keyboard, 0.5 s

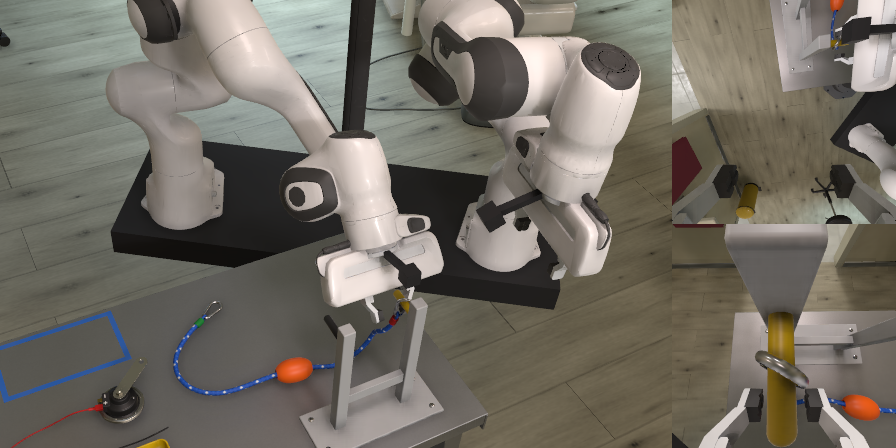R 143 1014 916, 27 80 -54, -89 0 -45, 36. L 315 786 836, -8 100 -1, -34 -2 94, 80. Camera 1170, 4 67 74, 100 -6 0

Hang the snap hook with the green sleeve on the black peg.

R> a22 w39 i3 e8 l5
